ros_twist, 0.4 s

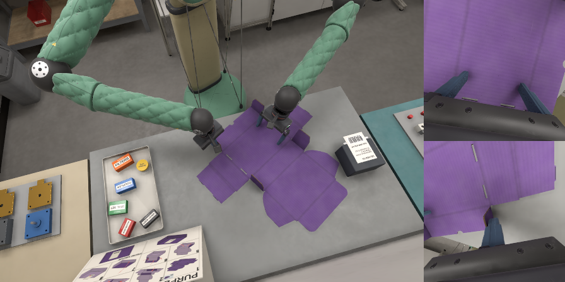R 660 -358 914, 5 15 -99, 16 -98 -14, 0. L 731 -127 867, 5 -27 -96, -99 -17 0, 110. Base. Camera 1020 -513 1802, -38 16 -91, 53 84 -8

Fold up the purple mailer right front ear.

right_twist: {linear: {x: -0.021, y: 0.121, z: -0.084}, angular: {x: -0.31, y: 0.06, z: 0.02}}
right_gripper: {position: 0.000}
left_twist: {linear: {x: 0.000, y: 0.000, z: 0.000}, angular: {x: 0.00, y: 0.00, z: 0.00}}
left_gripper: {position: 0.110}
cmd_vel: {linear: {x: 0.000, y: 0.000}, angular: {z: -0.002}}
